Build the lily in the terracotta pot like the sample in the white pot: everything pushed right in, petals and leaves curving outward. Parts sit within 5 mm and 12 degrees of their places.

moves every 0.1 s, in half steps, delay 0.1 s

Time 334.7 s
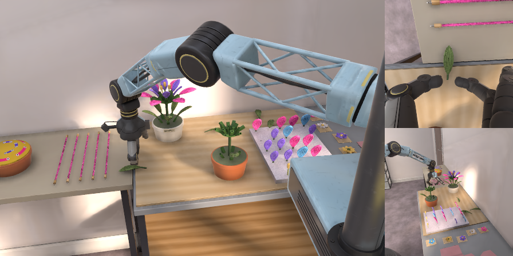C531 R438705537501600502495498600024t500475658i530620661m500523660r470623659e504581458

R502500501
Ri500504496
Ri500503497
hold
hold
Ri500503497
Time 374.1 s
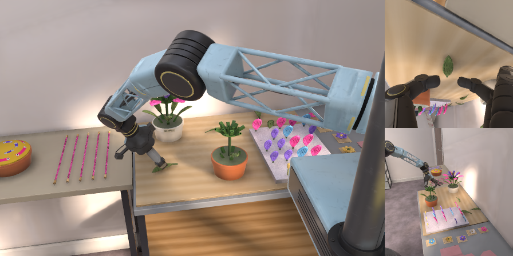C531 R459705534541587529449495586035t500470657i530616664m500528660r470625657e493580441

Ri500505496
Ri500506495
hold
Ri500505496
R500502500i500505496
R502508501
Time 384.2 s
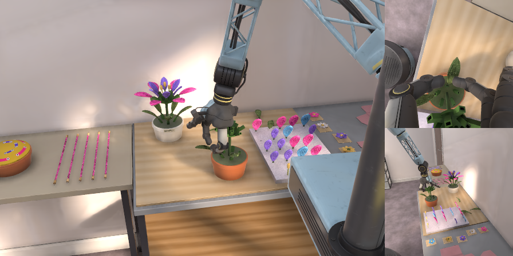C531 R506684522479598502461490591021t500476659i530621660m500521660r470623658e541518464

R490496502499504488500i500503497
R487496501497506483500
R486494502496506481500
R486494502496506479500
R486494502498506479500
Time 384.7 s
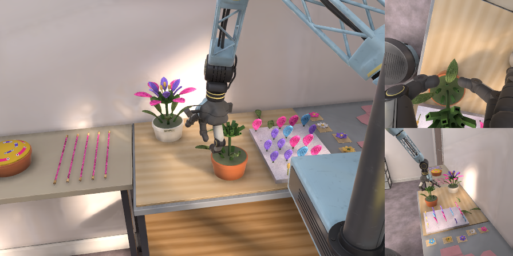C531 R504683522489599500464497593038t500468658i530625657m500529660r470624657e528521456

R486496502498506479500
R486494502497506481500
R490496502498504486500
R495498502498504490500
hold
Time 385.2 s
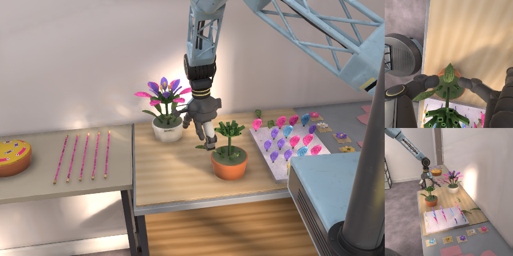C531 R501681523506600497469504595038t500468658i530625656m500529660r470624657e515528447

R500500500501500498500
hold
hold
hold
R498506499502502501500
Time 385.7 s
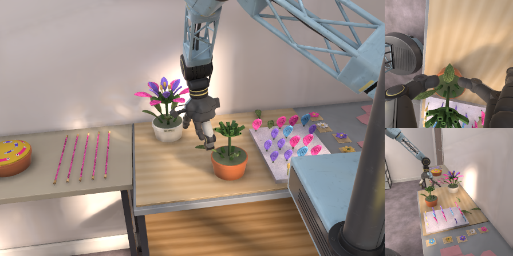C531 R501681523508600497470505595038t500468658i530625656m500529660r470624657e513530446

R499512497506504501500
R500518496506504501500
R500518496504502500500
R500518500
R502516501
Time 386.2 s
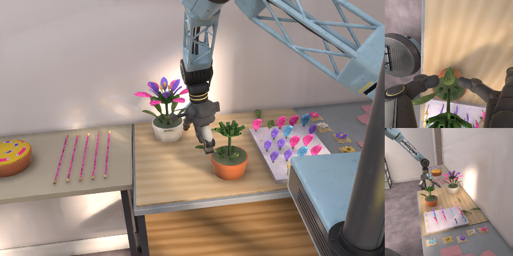C531 R500684522508600500472502596038t500468658i530625656m500529660r470624657e512531445

hold
hold
hold
hold
Rt500505500m500498500
Rt500508500m500495500
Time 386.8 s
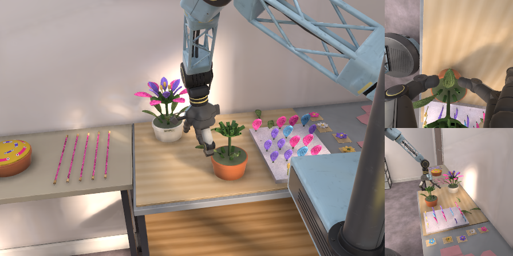C531 R501686522508600500472502596038t500468658i530625656m500529660r470624657e511532446

Rt500507500
Rm500495500
Rm500495500
Rt500502500m500495500
Rm500495500
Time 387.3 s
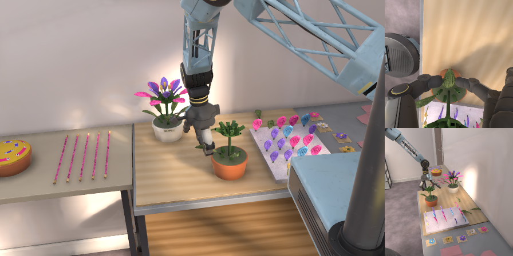C531 R501686522508600500472502596025t500475658i530625656m500523660r470624657e511532446

Rt500503499m500495500
Rt500499499i500499501m500499499r500499501
Ri500497503m500500499r500498502
Ri500496503
Rt500501500i500496503m500499500
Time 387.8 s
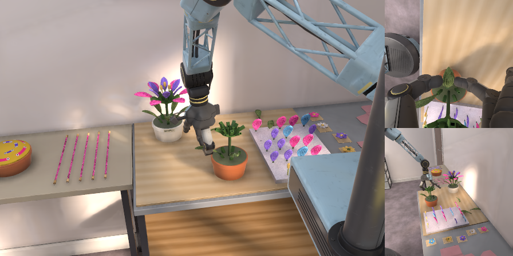C531 R501686522508600501472502596022t500475658i530625657m500520660r470624657e511532446

Ri500498501
Ri500499501
hold
R501500498501500503500m500498499
R503498497501494507500
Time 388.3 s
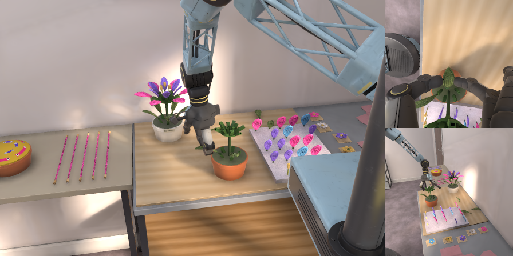C531 R501686522508600500472502596022t500475658i530621660m500521660r470623659e511532446

R509494495499488513500
R511494494497486516500
R511494494498486519500e561464540
R511494494497484521500e566464543
R512492497498484519500
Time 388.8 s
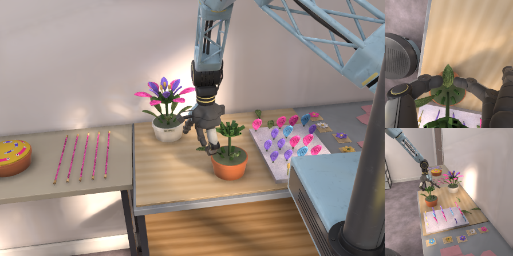C531 R502686521497600500463498593020t500476658i530620661m500519660r470623659e521525452

R513498499500490515500
R511504500499496513500
R507506503
R507506503498500505500
R504506500
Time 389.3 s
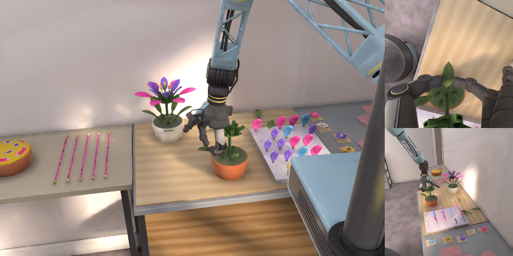C531 R505685521485599499456494589020t500476658i530620661m500519660r470623659e534521461

R505504502
hold
Rt500502500i500505496m500499501r500502498
Rt500505500m500496501
hold
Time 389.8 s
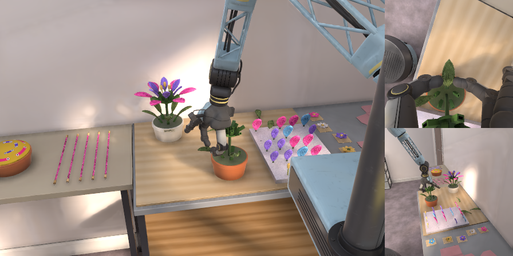C531 R505686522483599498456494590019t500476658i530621660m500519660r470623659e536521463

Rt500501499m500499499
Ri500499501r500501499
Rt500499499i500498502
Rr500501499
hold
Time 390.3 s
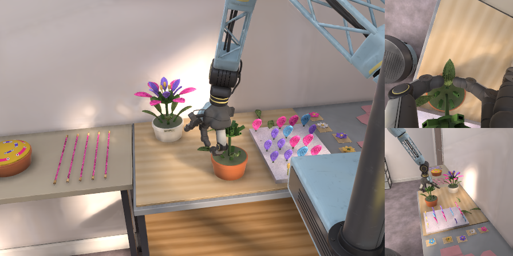C531 R505686522483599498456494590017t500478658i530624657m500518660r470621660e536521463

Rt500501500i500499501m500499500
Rr500502498
hold
Rt500499500m500501500r500504497
Rt500495501i500501499m500506500r500505496
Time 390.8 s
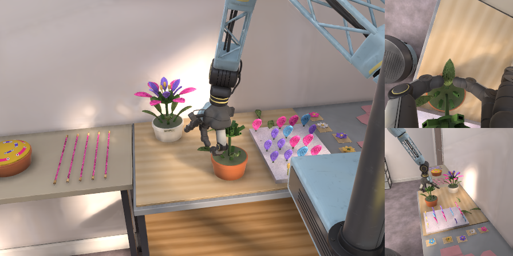C531 R505686522483599498456494590017t500478658i530623659m500518660r470620662e536521463

Rt500493500i500502498m500509500
hold
Ri500503497r500502498
hold
hold
hold
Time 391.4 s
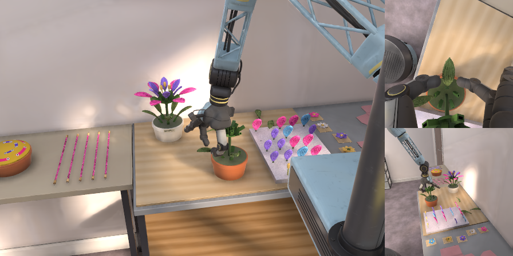C531 R505686522483599498456494590033t500471658i530622659m500527660r470623659e536521463

R496500498
R495498498499500497500
R490494493
R486492492502500496500
R484492491502502495500
R484494493502500495500
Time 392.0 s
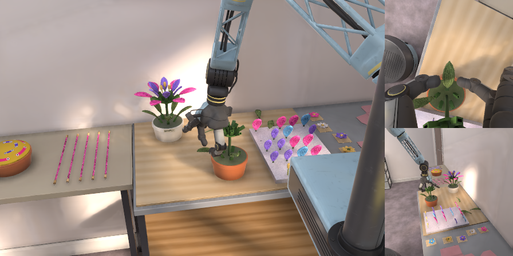C531 R503686521485599498456495590033t500471658i530622659m500527660r470623659e533521461

R487496494502500496500
R493498497
hold
hold
hold
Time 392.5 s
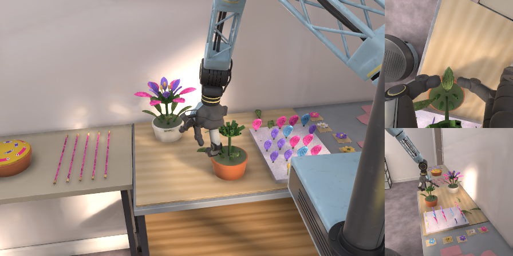C531 R501685519488599499456495590033t500471658i530622659m500527660r470623659e529521457

R496504498
R493506497
R495506498
R499502497
hold
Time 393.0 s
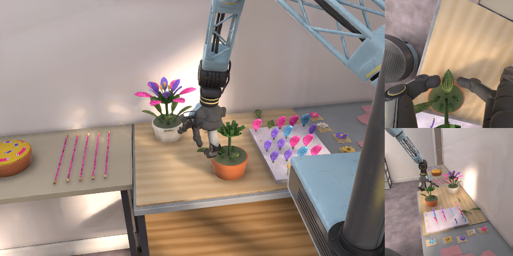C531 R499686519488599499456495590033t500471658i530622659m500527660r470623659e528522457

hold
R500500500t500503500i500502498m500498500r500502498
Rt500506500m500495500
hold
Ri500503497m500495500
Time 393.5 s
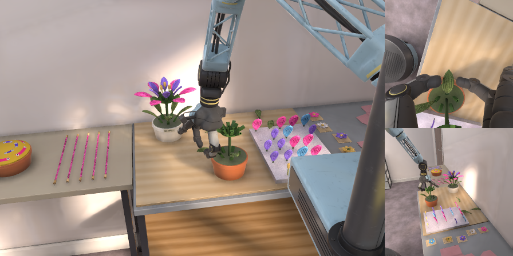C531 R500686519488599499456495590027t500474658i530621660m500524660r470622659e528522457

Rt500503500m500495500
Rm500495500
Rt500503500m500495500
Rt500503500m500495500
Rt500499500m500499500
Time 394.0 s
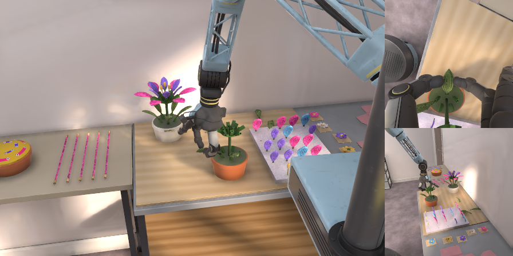C531 R500686519488599499456495590017t500477658i530621661m500518661r470622659e528522457

Rt500500499i500502498m500498498r500501499
Ri500501499r500499501
Rt500502499i500500499m500497498
Ri500501499m500497499r500499501
hold
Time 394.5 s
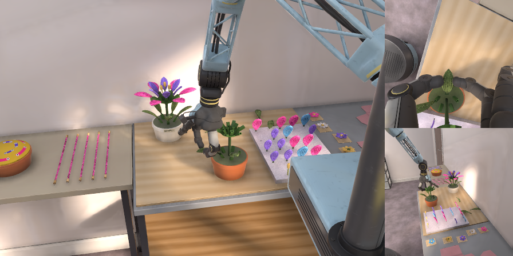C531 R500686519488599499456495590017t500477658i530618663m500518660r470621660e528522457

hold
R504492502499500502500i500503498r500499501
R507486505498500505500
R510484507492500512500
R512486508490500517500
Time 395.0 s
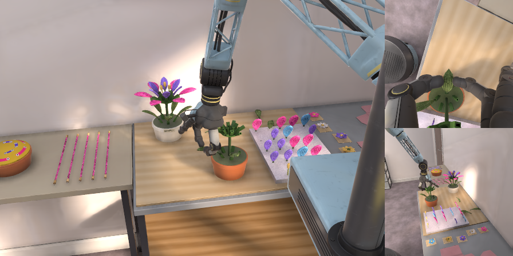C531 R500684519486599499456495590017t500477658i530618663m500518661r470620661e530521458

R512490508490500522500
R513492506491500520500
R509494504494500513500
hold
hold
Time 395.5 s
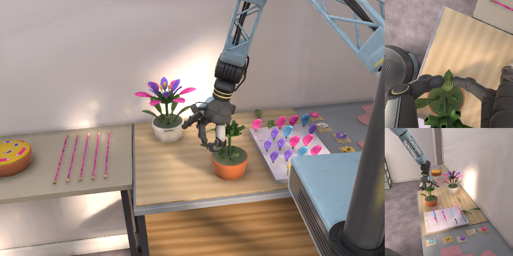C531 R503682520472596492456495590017t500477658i530619662m500518661r470620661e546519469

hold
hold
hold
R502502501
R504506502
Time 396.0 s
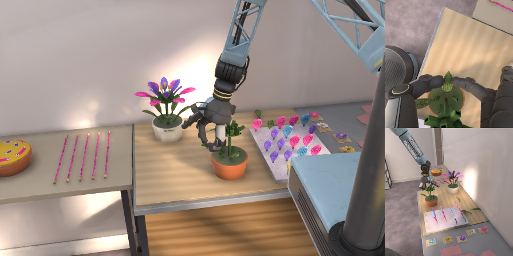C531 R502682520471595491457495590015t500478658i530619662m500517660r470620661e546519469

R505508502
R505510502
R505508502
R505508502
hold
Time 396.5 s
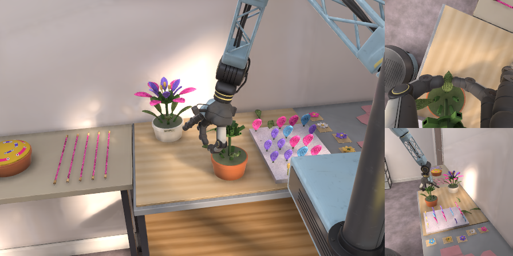C531 R503684521471595491456495590016t500478658i530619662m500517660r470620661e547520470

hold
hold
R504500502
Rt500501500m500499500
Rt500499500m500501500
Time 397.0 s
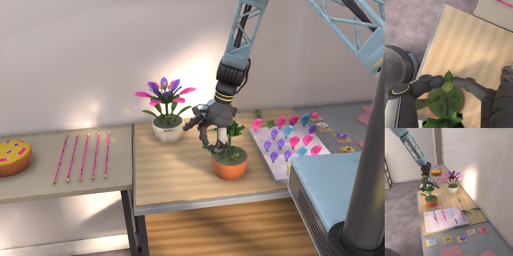C531 R504684521471595491456495590016t500478658i530619662m500517660r470620661e547520471

hold
Rt500498500m500501500
Rt500498500m500501500
Rt500496500m500503500
Rt500493500i500502499m500508500r500502499
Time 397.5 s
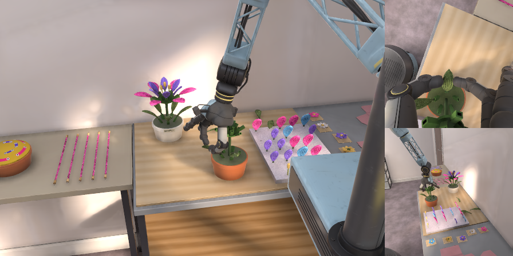C531 R504684521471595491457495590019t500476658i530619662m500518661r470620661e547520471

Rt500495500i500503497m500508500r500503497
Ri500504497r500504497
Ri500504497
Rr500504496
hold
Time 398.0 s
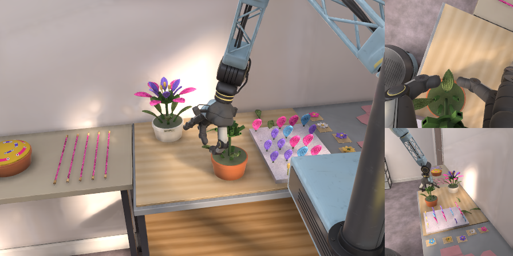C531 R504684521471595491457495590033t500471658i530623659m500527661r470622659e547520471

hold
hold
R498496499
R496490498
R495482496e490490487
R493476495
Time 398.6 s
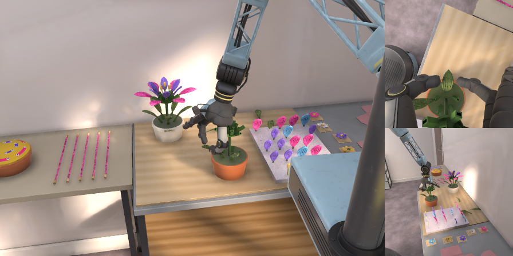C531 R503683521471595492456495590033t500470658i530623658m500527661r470624657e547520470

R492474494
R491476496
R493482497
R496488498
hold
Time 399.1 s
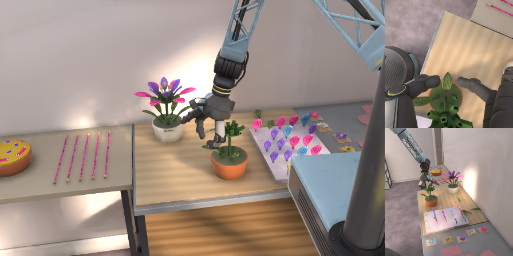C531 R501678520471595492457495590033t500470658i530623658m500527661r470624657e545516466

R500498500
hold
hold
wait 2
R500498500e501504494
Re501508487
